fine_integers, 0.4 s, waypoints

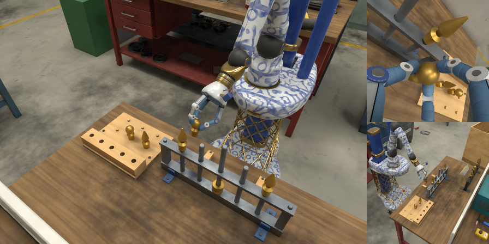R 542 -71 188, 77 -19 -61, -1 -96 27, 27, tips 0 -22 147, 19 11 146, -18 11 146. Base. Camera 1081 214 777, -61 -38 -69, -53 85 0
54162,-7059,18754,26066,1530,12266,2705,0,-2174,14665,1903,1108,14577,-1792,1059,14639,0,0,0

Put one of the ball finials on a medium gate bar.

57143,5501,25982,26618,5440,13170,1249,0,-819,14092,520,302,13919,-195,143,13831,3,-9,0
